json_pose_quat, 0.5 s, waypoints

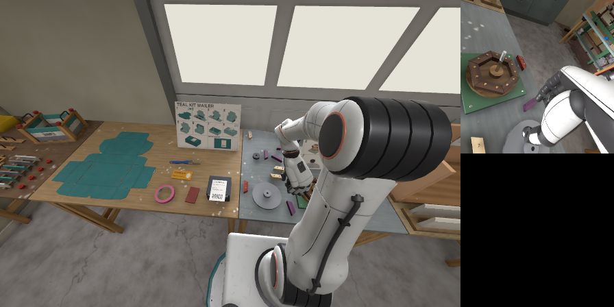R 420 -97 123, 5 9 -100, -78 -62 -9, 45, tips 21 19 177, 22 107 178, 9 62 106, -14 57 94, -30 56 84. Base. Camera 19 163 799, 65 6 -76, 9 -100 0
{"arm": {"position": [0.420, -0.097, 0.123], "rotation": [0.050, -0.901, 0.431, -0.002], "gripper": 0.045, "thumb": [0.021, 0.019, 0.177], "index": [0.022, 0.107, 0.178], "middle": [0.009, 0.062, 0.106], "ring": [-0.014, 0.057, 0.094], "little": [-0.030, 0.056, 0.084]}, "base": [0.000, 0.000, 0.000]}

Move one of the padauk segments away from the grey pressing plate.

{"arm": {"position": [0.434, 0.002, 0.102], "rotation": [0.063, -0.970, 0.237, -0.003], "gripper": 0.022, "thumb": [0.021, 0.033, 0.177], "index": [0.021, 0.094, 0.178]}}
